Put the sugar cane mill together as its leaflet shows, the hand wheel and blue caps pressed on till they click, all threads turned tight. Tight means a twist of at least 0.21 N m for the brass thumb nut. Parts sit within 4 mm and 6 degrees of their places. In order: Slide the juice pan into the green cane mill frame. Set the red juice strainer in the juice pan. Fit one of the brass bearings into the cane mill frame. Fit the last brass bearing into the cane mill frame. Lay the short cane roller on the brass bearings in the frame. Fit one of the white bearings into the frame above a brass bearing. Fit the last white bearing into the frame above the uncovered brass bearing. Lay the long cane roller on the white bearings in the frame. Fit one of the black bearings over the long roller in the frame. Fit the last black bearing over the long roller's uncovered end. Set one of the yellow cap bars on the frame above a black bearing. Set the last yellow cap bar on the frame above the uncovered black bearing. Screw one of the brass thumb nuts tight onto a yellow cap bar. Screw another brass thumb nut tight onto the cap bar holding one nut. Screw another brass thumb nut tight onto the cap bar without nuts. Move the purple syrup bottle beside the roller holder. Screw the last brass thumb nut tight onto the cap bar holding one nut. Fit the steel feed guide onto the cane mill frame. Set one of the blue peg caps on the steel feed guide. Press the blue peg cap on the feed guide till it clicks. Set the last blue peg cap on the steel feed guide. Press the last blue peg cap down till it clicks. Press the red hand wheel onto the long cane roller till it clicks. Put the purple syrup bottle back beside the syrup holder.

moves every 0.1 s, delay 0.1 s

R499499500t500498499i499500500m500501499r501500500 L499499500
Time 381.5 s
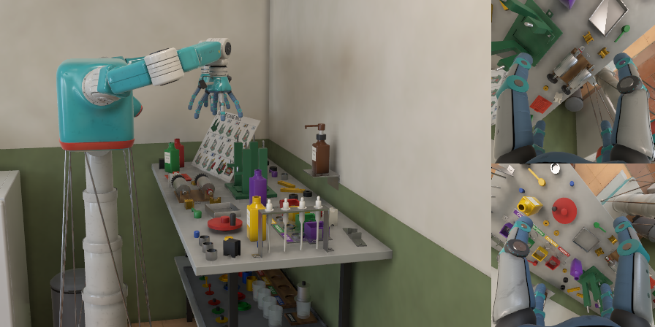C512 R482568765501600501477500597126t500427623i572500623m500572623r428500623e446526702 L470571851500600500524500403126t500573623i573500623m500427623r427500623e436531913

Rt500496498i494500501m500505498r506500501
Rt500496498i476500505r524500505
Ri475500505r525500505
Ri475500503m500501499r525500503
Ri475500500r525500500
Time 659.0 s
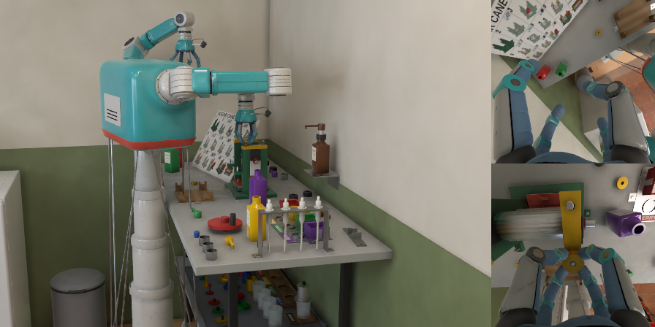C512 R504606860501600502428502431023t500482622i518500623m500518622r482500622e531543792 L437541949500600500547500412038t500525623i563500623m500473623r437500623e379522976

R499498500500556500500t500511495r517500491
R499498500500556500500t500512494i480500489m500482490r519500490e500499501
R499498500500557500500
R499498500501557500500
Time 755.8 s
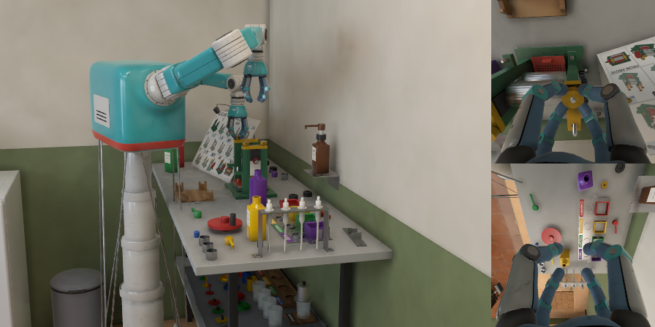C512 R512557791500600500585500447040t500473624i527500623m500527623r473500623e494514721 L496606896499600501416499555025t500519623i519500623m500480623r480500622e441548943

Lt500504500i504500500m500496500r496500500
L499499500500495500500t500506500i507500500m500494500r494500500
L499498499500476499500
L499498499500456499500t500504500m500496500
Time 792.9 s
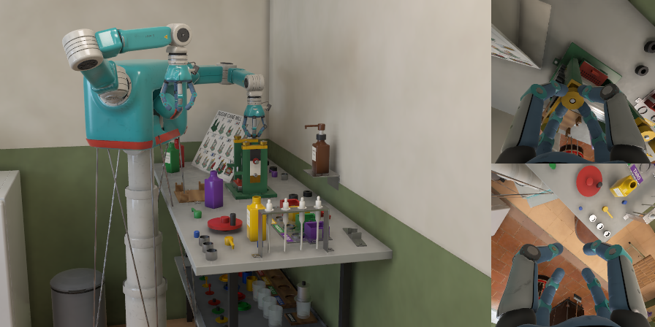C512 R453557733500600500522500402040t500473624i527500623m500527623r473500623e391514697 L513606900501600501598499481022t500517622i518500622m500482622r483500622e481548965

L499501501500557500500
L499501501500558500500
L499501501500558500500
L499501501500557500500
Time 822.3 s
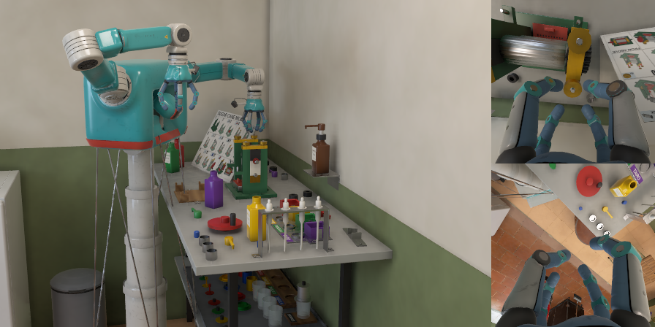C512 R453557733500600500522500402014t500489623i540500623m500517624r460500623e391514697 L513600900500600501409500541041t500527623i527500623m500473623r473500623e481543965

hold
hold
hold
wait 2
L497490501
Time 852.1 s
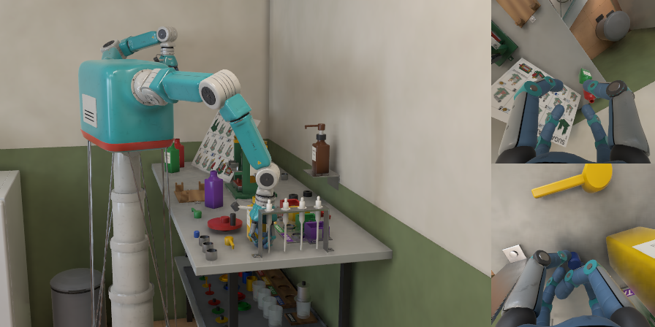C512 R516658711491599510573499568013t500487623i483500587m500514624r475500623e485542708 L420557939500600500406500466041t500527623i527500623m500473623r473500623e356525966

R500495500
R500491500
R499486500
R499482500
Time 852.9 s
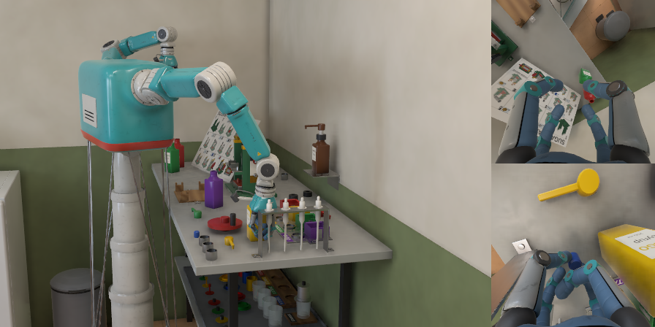C512 R516651711491599510573499568013t500488622i483500587m500515625r475500623e482536706 L420557939500600500406500466041t500527623i527500623m500473623r473500623e356525966

hold
hold
R499490502 L499491499
R498478505 L499482499
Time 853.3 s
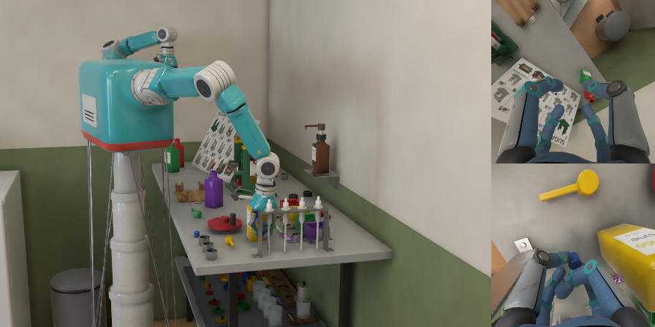C512 R516649711491599510573500568013t500488622i483500587m500515625r475500623e481535706 L419556939500600500406500466041t500527623i527500623m500473623r473500623e356525966

R497462510 L499472499
R496450515 L499467499e508490499
R497443517 L499470500e505486497
R496442517 L499478500501500500500e502488497
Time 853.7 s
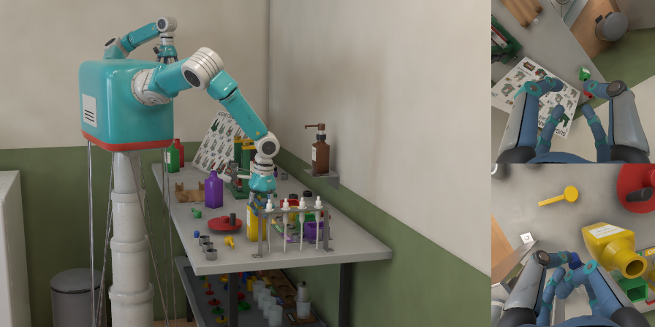C512 R515629717491599510573499568013t500488622i483500587m500515625r475500623e470524701 L419544938500600500406500466041t500527623i527500623m500473623r473500623e359521965

R495447521500500501500 L499488499
R494454527
R492469538e490498497
R491484548e502503500
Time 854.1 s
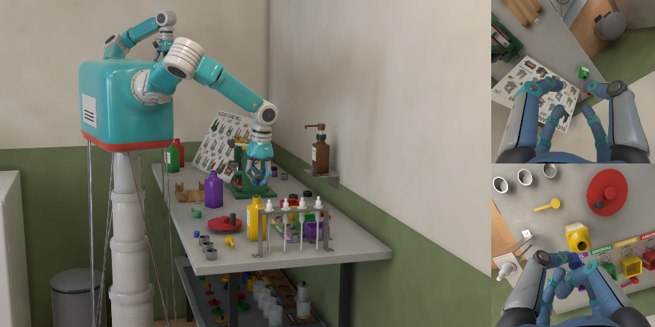C512 R512610729491599510573500568013t500488622i483500587m500515625r475500623e460520698 L419541938500600500406500466041t500527623i527500623m500473623r473500623e360519965

R490495555
R488501557500500500500
R488507556
R489512551
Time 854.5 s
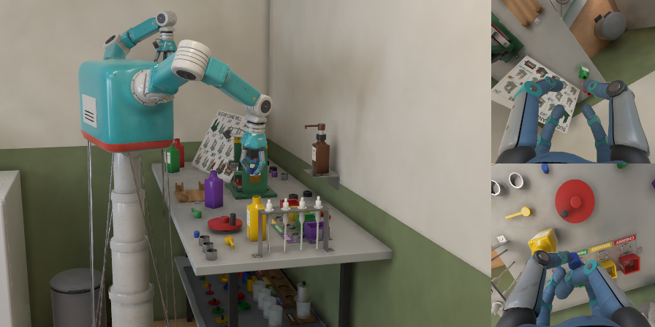C512 R507611756491599510573500568013t500488622i483500587m500515625r475500623e469522702 L419541938500600500406500466041t500527623i527500623m500473623r473500623e360519965

R492513540
R494510525
R497505512
hold
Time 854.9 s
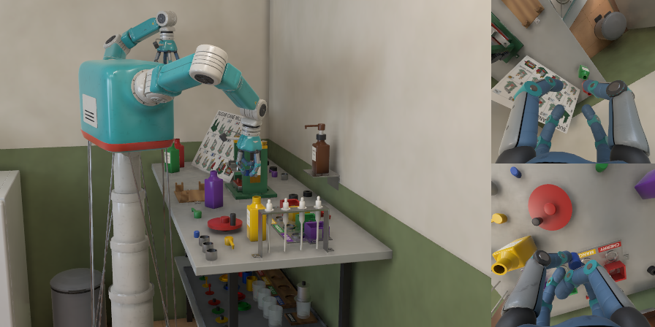C512 R505615765491599510573500568013t500488622i483500587m500515625r475500623e478525706 L419541938500600500406500466041t500527623i527500623m500473623r473500623e360519965

R499499500
L499499500
hold
R500503499 L499503500e501506501
R500509499e500511499 L500509499e505518503
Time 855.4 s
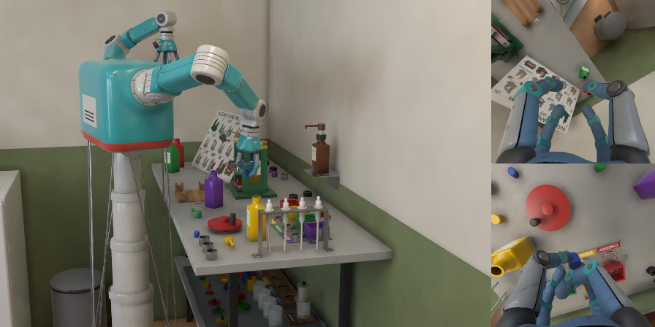C512 R505615766491599510573500568013t500488622i483500587m500515625r475500623e478525706 L419541938500600500406500466041t500527623i527500623m500473623r473500623e360520965

R500516500e500520499 L500515500e507527504
R500521500e500525499 L500521500e503528502
R500525500e501527499 L500526500e499525501
R499525499e501527499 L499525499e498523500
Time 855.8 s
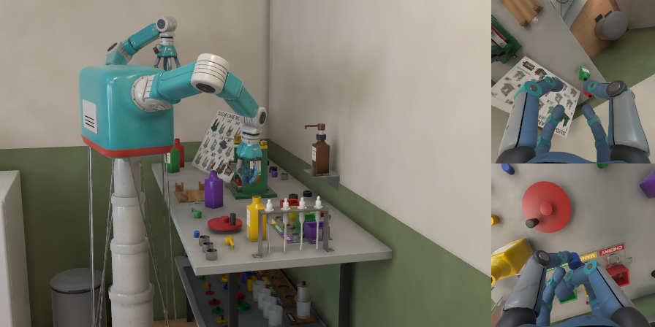C512 R505624766491599510573500568013t500488622i483500587m500515625r475500623e479535706 L419550938500600500406500466041t500527623i527500623m500473623r473500623e361531966

R499523499e500525499 L499522499e499522500
R500520500e500524499 L499520500e500523500
R500520500e500523499 L499520500e500522500
R499520500e500523499 L500520500e500521500
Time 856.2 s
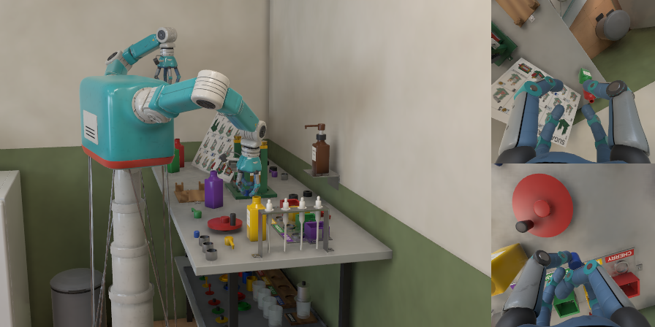C512 R505634766491599510573500568013t500488622i483500587m500515625r475500623e478546706 L419560938500600500406500466041t500527623i527500623m500473623r473500623e361541966

R499519500e500522499 L500519499e500521500
R499519500e500522499 L499519500e500521500
R500518500e500522499 L499519500e500521500
R500517500e499521499 L499517500e500520500
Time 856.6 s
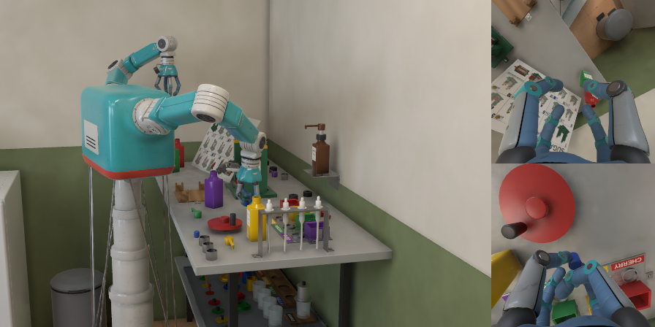C512 R505643765491599510573500568013t500488622i483500587m500515625r475500623e478556705 L419570938500600500406500466041t500527623i527500623m500473623r473500623e361550966

R500514499e498519499 L499514499e502520500
R499507499e498512499 L500507499e502513500
L500501500e501504500
R500499500 Le499500500
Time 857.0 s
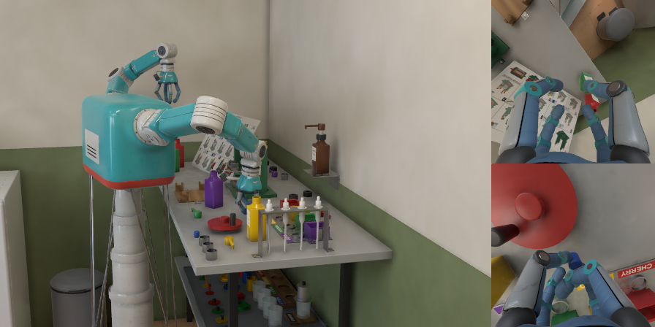C512 R505648765491599510573500568013t500488622i483500587m500515625r475500623e477561705 L419575938500600500406500466041t500527623i527500623m500473623r473500623e362555966

hold
hold
hold
R497493507
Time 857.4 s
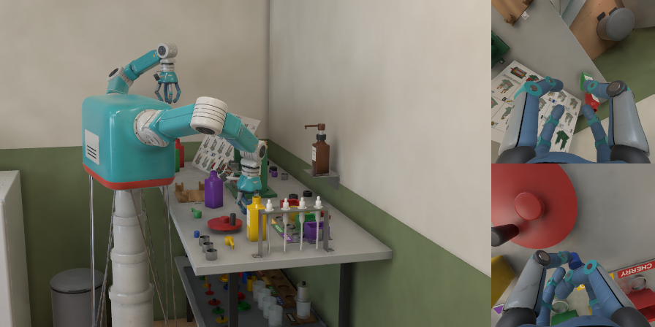C512 R505648765491599510573500568013t500488622i483500587m500515625r475500623e477561705 L419575938500600500406500466041t500527623i527500623m500473623r473500623e362555966

R495485516
R492474528
R489465537
R487459543
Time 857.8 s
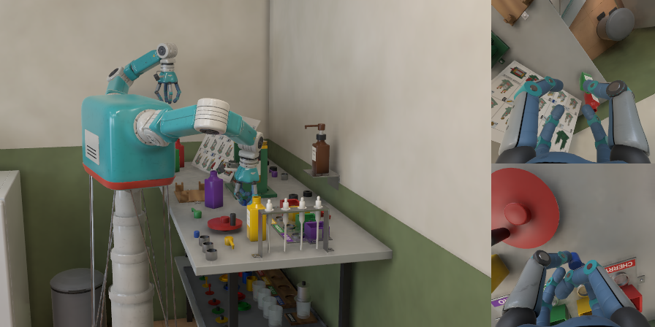C512 R501636779491599510573500568013t500488622i483500587m500515625r475500623e481562707 L419575938500600500406500466041t500527623i527500623m500473623r473500623e362555966

R486459545
R486464548
R486471550
R484481554500500500500
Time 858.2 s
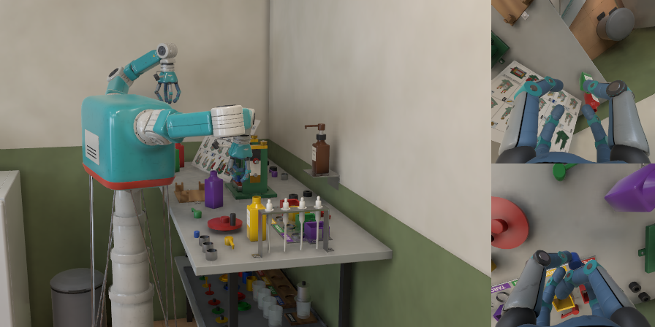C512 R495622800491599510573500568013t500488622i483500587m500515625r475500623e495568719 L419575938500600500406500466041t500527623i527500623m500473623r473500623e362555966

R483491557
R482497559
R482499560
R482499559
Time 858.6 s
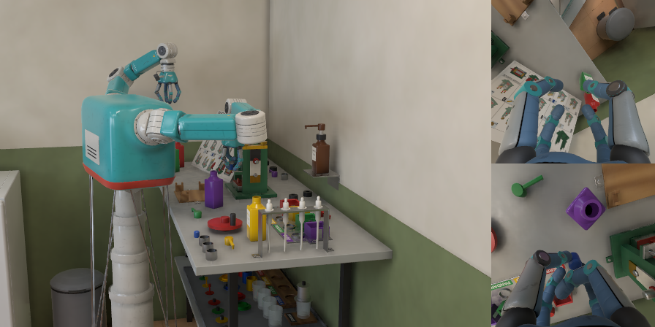C512 R488621822491599510573500568013t500488622i483500587m500515625r475500623e511576747 L419575938500600500406500466041t500527623i527500623m500473623r473500623e362555966

R481499560
R481499560
R481499560e499498565
R482499560 L499499499
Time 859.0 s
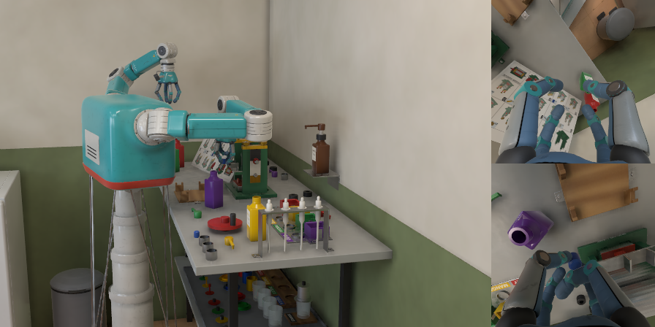C512 R481621849490599510573501568013t500488622i483500587m500515625r475500623e513577777 L419575938500600500406500466041t500527623i527500623m500473623r473500623e362555966

R482501559
R482507556
R483515553
R485525548
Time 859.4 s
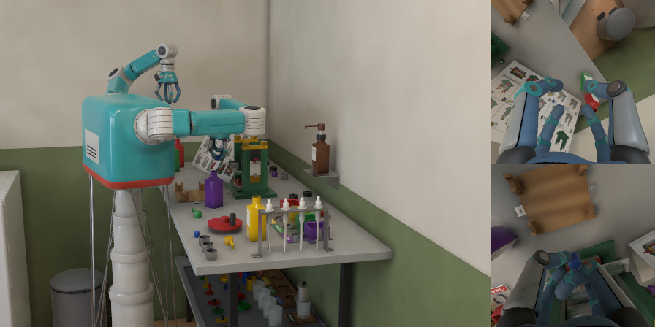C512 R473625873490599509573501568013t500488622i483500587m500515625r475500623e507578802 L419575938500600500406500466041t500527623i527500623m500473623r473500623e362555966

R486535544
R486540543
R487541541
R488538537
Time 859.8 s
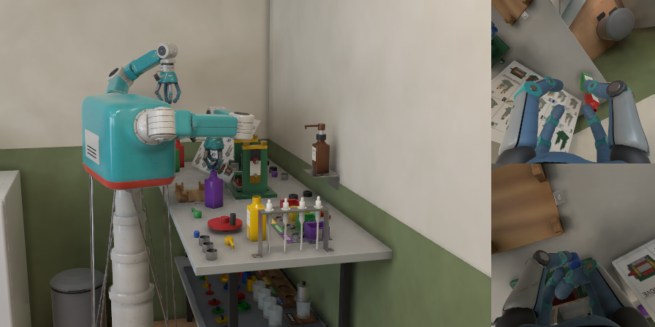C512 R467641892490599509573501568013t500488622i483500587m500515625r475500623e495587818 L419575938500600500406500466041t500527623i527500623m500473623r473500623e362555966

R490534531
R494527519
R497520509
R499515503
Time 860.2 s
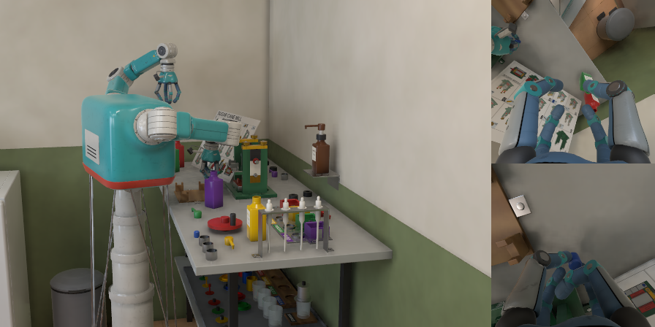C512 R465654902490599510573500568013t500488622i483500587m500515625r475500623e486594826 L419575938500600500406500466041t500527623i527500623m500473623r473500623e362555966

R499513500
R499509500
R500505500
hold
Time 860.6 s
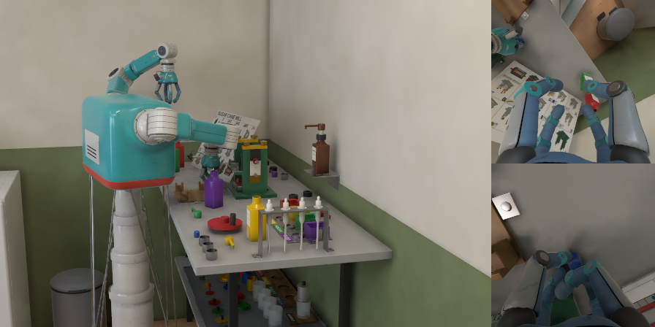C512 R465658902491599510573500568013t500488622i483500587m500515624r475500623e485596827 L419575938500600500406500466041t500527623i527500623m500473623r473500623e362555966

hold
Rt500500502
R500500499
Rt500494501m500504500
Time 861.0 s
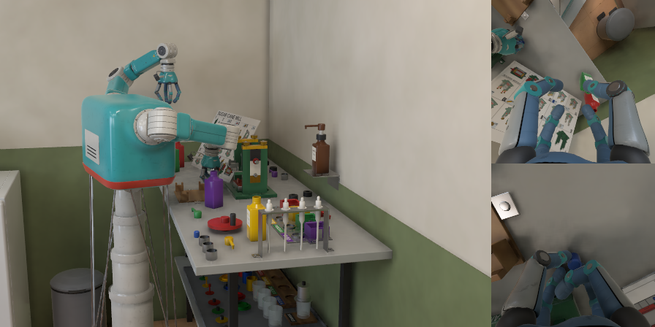C512 R465659902491599510573500568014t500487624i483500587m500514624r476500623e485596826 L419575938500600500406500466041t500527623i527500623m500473623r473500623e362555966

Rm500504500r499500500
hold
Rt500495499m500504500r497500500
Rt500497498m500505500
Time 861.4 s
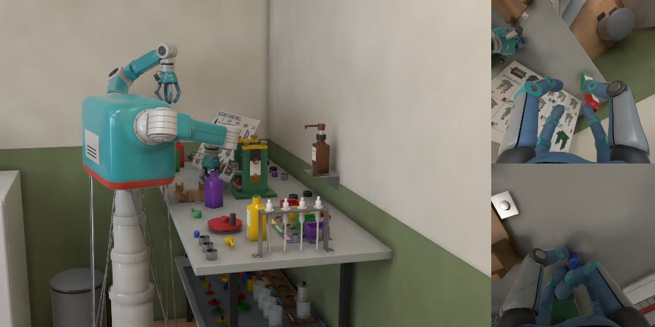C512 R465659902491599510573500568023t500482624i483500587m500518624r476500623e485596826 L419575938500600500406500466041t500527623i527500623m500473623r473500623e362555966

Rt500498499m500504501r496500501
Rr495500502
Rr496500502
Rr497500502
hold
Rm500499500r498500502
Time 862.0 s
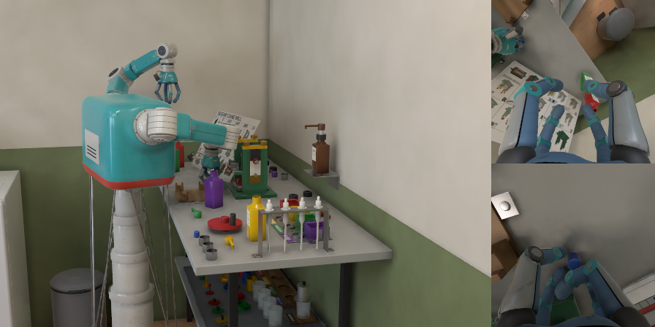C512 R465659902491599510573500568028t500480623i483500587m500521625r475500623e485596826 L419575938500600500406500466041t500527623i527500623m500473623r473500623e362555966

Rr498500501
hold
R499498500r497500501
R499491500e502493500
R499482500r497500500e504488500
R500477500m500501499r500500499
R500477500t500499500r502500499
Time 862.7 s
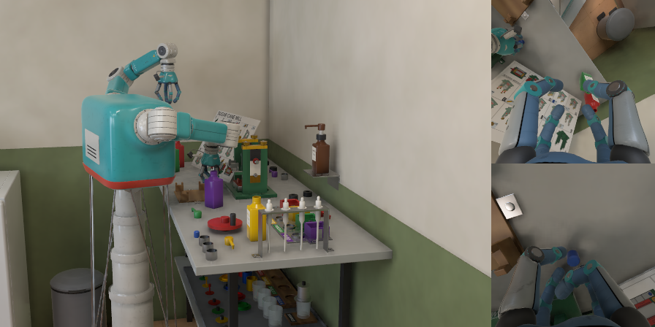C512 R465654902491599510573500568028t500480623i483500587m500521625r473500624e486592826 L419575938500600500406500466041t500527623i527500623m500473623r473500623e362555966

R500485500m500502499
Rm500502499
hold
hold
R499499499 Lt500523500i490500501m500482500r482500500
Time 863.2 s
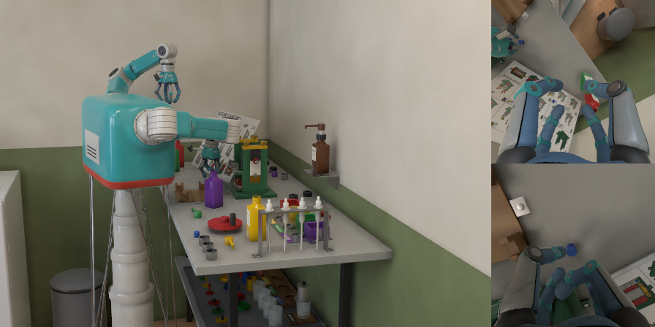C512 R465649902491599510573500568031t500479623i483500587m500523623r475500623e487591826 L419575938500600500406500466041t500527623i527500623m500473623r473500623e362555966

Lt500531501i483500495m500476502
Lt500532499i482500494m500476501r482500500
Lt500531495i481500492m500476499r489500500
Lt500529491i484500493m500476496r494500500
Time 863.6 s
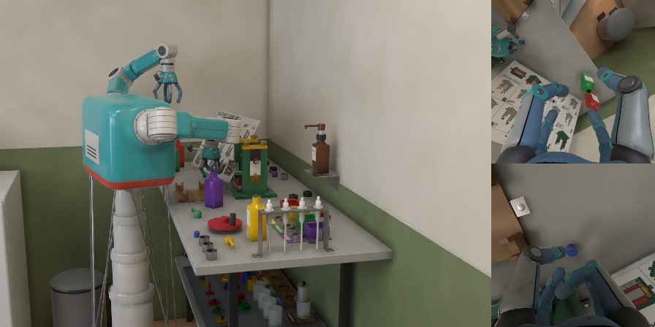C512 R465649902491599510573500568031t500479623i483500587m500523623r475500623e487591826 L419575938500600500406500466093t500558624i512500619m500451625r456500624e362555966

Lt500524491i485500493m500476494
Lt500518492i489500494m500476492
Lt500513493i493500496m500479491
Lt500510494m500484492
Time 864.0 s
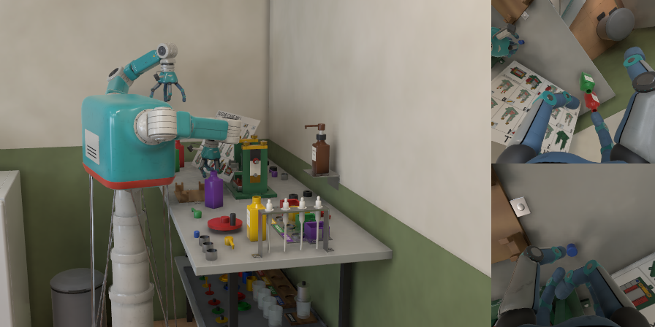C512 R465649902491599510573500568031t500479623i483500587m500523623r475500623e487591826 L419575938500600500406500466126t500587614i496500612m500424619r452500624e362555966

Lt500509493m500488493
Lt500508494m500491495
Lt500508494m500493496
R500498499 L500500499500499499500t500507494m500493496
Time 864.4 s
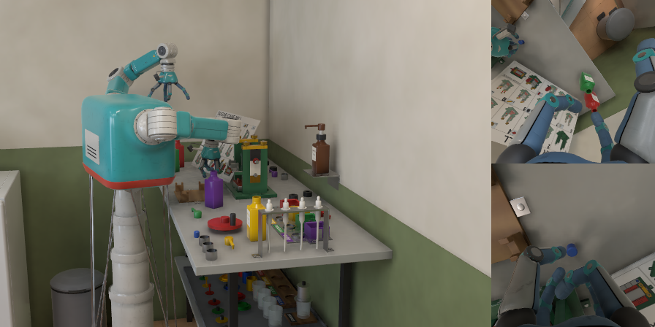C512 R465649902491599510573500568031t500479623i483500587m500523623r475500623e487591826 L419575938500600500406500466126t500596608i494500611m500409611r452500624e362555966

R502493492 L503505497499493499500m500494496
R505487482 L507512494498484500500t500500499e499497499
R510480469499500499500 L513523490497472500500t500501499
R513473458 L518532486496462500500
